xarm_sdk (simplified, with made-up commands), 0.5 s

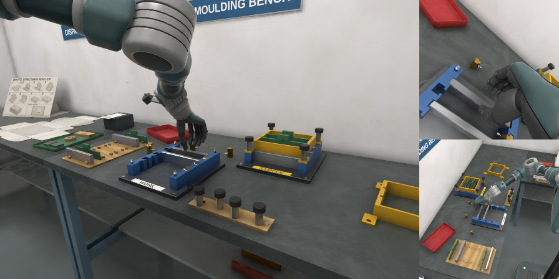R 595 -200 72, 4 5 -100, 99 11 5, 26, tips 15 26 124, 21 67 125, 4 66 125, -12 67 122, -27 68 109. Base. Camera -46 -713 347, 79 53 -30, 54 -84 -3
arm.set_servo_cartesian([594.6, -200.2, 72.3, 177.1, -2.4, 96.3])
arm.set_gripper_position(228)
arm.move_thumb(14.9, 26.1, 124.2)
arm.move_index(21.3, 67.2, 125.2)
arm.move_middle(3.9, 66.4, 125.2)
arm.move_ring(-12.4, 66.8, 121.5)
arm.move_little(-27.3, 68.3, 109.1)
base.move(0.0, 0.0, 0.0)

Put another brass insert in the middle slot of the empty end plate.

arm.set_servo_cartesian([621.6, -183.8, 82.4, 177.2, -2.5, 98.9])
arm.set_gripper_position(224)
arm.move_thumb(14.7, 25.8, 124.4)
arm.move_middle(4.0, 66.5, 125.2)
arm.move_little(-27.9, 69.1, 108.8)
base.move(0.0, -0.1, 0.0)
